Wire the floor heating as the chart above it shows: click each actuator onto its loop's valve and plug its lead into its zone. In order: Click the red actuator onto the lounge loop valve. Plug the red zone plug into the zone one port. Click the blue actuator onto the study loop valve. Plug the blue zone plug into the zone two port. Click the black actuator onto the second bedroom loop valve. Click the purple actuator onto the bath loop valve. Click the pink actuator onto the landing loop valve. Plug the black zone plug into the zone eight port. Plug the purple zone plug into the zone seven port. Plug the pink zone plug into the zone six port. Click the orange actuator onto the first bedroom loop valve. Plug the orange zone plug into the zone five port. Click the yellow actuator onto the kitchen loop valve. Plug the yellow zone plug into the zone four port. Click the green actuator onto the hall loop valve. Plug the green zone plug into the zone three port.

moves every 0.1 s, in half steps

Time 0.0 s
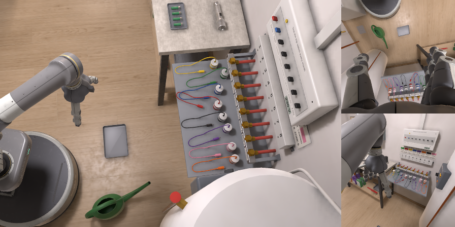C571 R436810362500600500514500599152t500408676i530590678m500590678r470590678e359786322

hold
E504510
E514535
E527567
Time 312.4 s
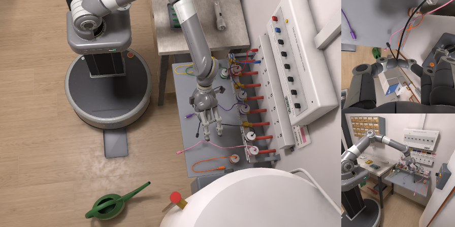C571 R560844353507585448540450423000t500487658i530594676m500507660r470595676e513762475

hold
hold
hold
hold
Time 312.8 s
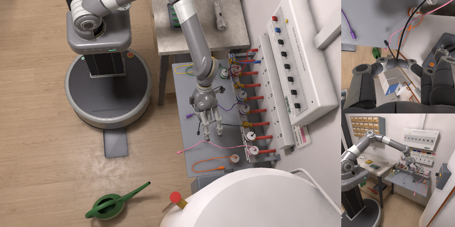C571 R560844353507585448540450423000t500487658i530594676m500507660r470595676e513762475

hold
hold
hold
hold
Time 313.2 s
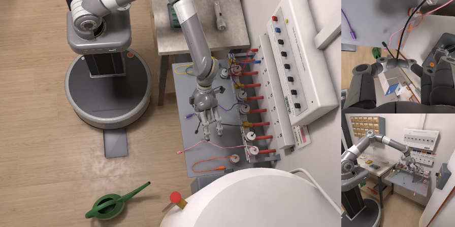C571 R560844353507585448540450423000t500487658i530594676m500507660r470595676e513762475

hold
hold
hold
hold
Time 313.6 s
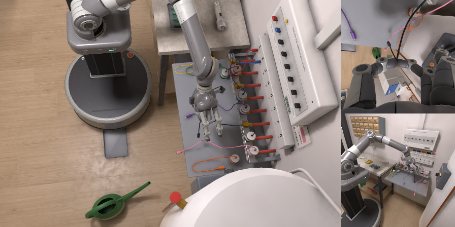C571 R560844353507585448540450423000t500487658i530594676m500507660r470595676e513762475

hold
hold
hold
hold
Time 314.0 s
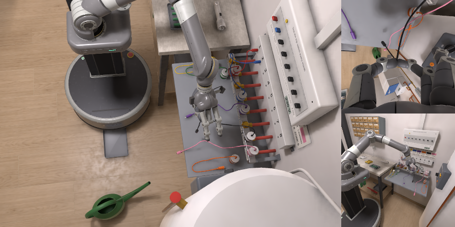C571 R560844353507585448540450423000t500487658i530594676m500507660r470595676e513762475

hold
hold
hold
hold
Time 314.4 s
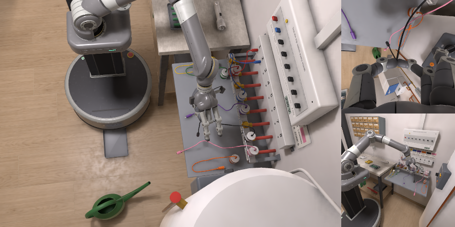C571 R560844353507585448540450423000t500487658i530594676m500507660r470595676e513762475

hold
hold
hold
hold
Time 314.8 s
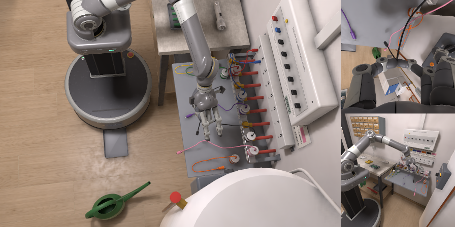C571 R560844353507585448540450423000t500487658i530594676m500507660r470595676e513762475

hold
hold
hold
hold
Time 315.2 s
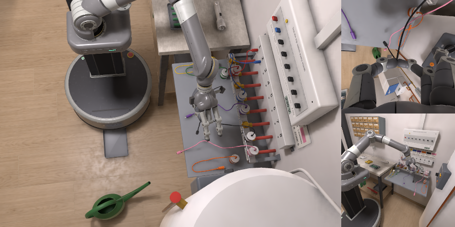C571 R560844353507585448540450423000t500487658i530594676m500507660r470595676e513762475

hold
hold
hold
hold
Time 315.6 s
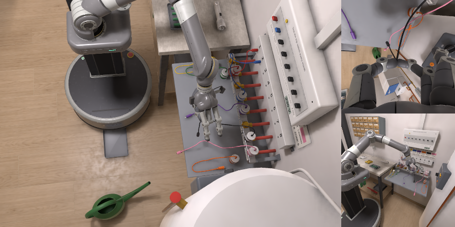C571 R560844353507585448540450423000t500487658i530594676m500507660r470595676e513762475

hold
hold
hold
hold
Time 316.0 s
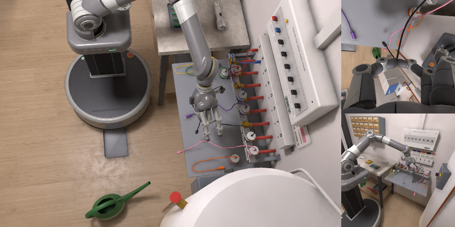C571 R560844353507585448540450423000t500487658i530594676m500507660r470595676e513762475

hold
hold
hold
hold
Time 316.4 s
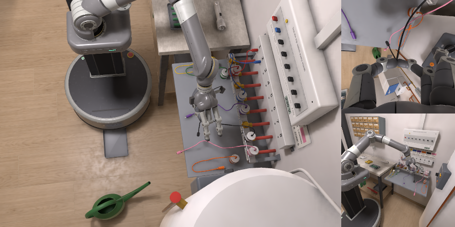C571 R560844353507585448540450423000t500487658i530594676m500507660r470595676e513762475

hold
hold
hold
hold
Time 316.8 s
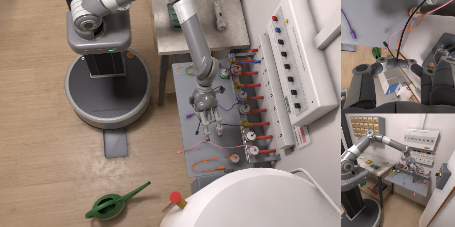C571 R560844353507585448540450423000t500487658i530594676m500507660r470595676e513762475

hold
hold
hold
hold
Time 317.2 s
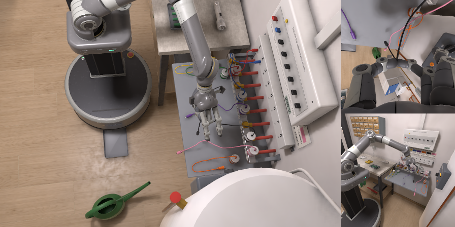C571 R560844353507585448540450423000t500487658i530594676m500507660r470595676e513762475

hold
hold
hold
hold
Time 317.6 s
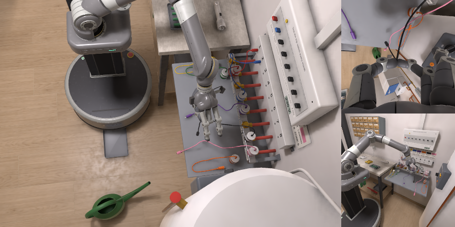C571 R560844353507585448540450423000t500487658i530594676m500507660r470595676e513762475

hold
hold
hold
hold
